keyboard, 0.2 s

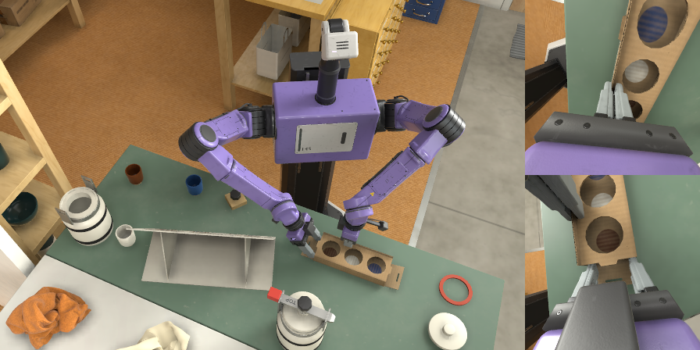R 168 1466 774, 54 81 -23, -38 0 -92, 57. L 278 1438 777, 1 100 0, -38 1 -92, 7. Base. Camera 1485, 0 81 59, 100 0 0

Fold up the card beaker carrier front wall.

R> r3 L> d1 r1
